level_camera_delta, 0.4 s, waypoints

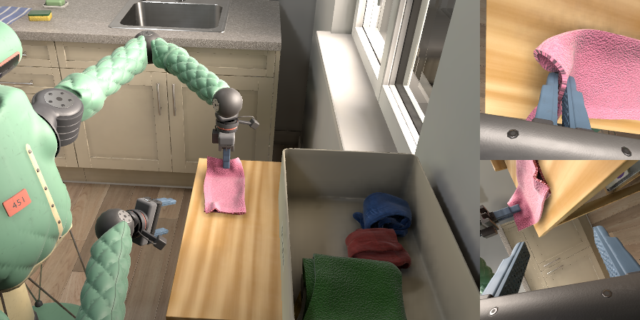R -174 874 1011, 45 47 75, -24 88 -41, 74. L -20 888 1287, -1 100 -8, -1 -8 -100, 7. Camera 933, 1 56 83, 100 -3 0

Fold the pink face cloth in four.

R500500500 L500482489500501500499
